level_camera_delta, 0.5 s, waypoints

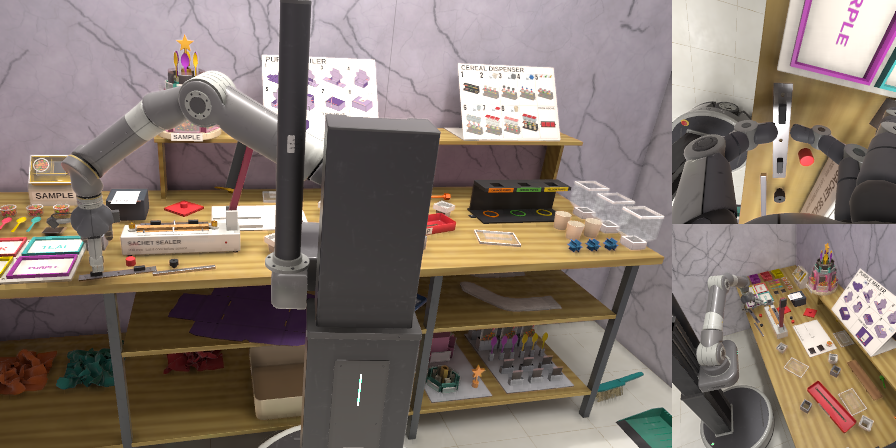R -590 700 1250, -2 100 6, -38 -7 92, 15, tips 0 -20 158, 30 125 157, 0 18 160, -30 124 157. Base. Camera 739, 3 40 92, 100 -7 0

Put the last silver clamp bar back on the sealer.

R499520501500500500501t500500500i500499500m500500500r500500501
